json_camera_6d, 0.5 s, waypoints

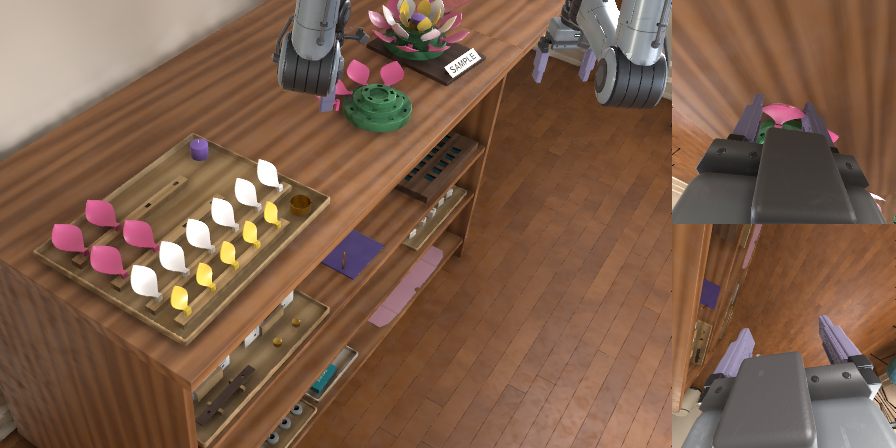R 480 -321 1688, -6 73 69, 99 -5 14, 94. L -33 -278 1735, -10 73 67, -34 -66 67, 56. Base. Camera 1071, 6 -73 -69
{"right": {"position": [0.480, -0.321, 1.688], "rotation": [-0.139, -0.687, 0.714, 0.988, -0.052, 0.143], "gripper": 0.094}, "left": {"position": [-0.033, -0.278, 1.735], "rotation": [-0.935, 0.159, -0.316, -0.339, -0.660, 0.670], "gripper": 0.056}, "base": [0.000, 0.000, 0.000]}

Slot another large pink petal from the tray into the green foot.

{"right": {"position": [0.480, -0.320, 1.688], "rotation": [-0.139, -0.686, 0.714, 0.988, -0.052, 0.143], "gripper": 0.094}, "left": {"position": [0.003, -0.285, 1.767], "rotation": [-0.901, 0.208, -0.381, -0.420, -0.640, 0.644], "gripper": 0.047}, "base": [0.000, 0.000, 0.000]}
